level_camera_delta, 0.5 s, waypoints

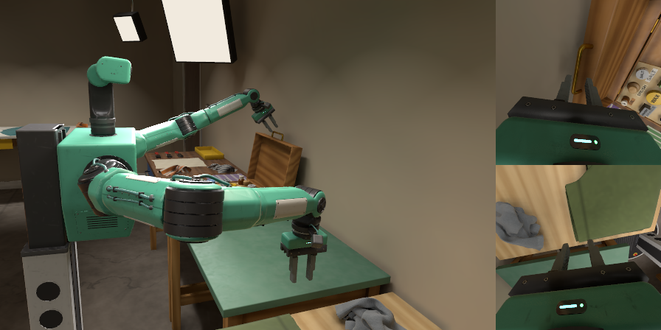R 157 508 872, 0 100 0, -95 0 -32, 36. L 140 256 1904, 58 78 22, -73 62 -28, 28. Base. Camera 648, 1 24 97, 100 -3 0

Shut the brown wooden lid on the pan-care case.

R500500500 L529531511500500500500 B500500500
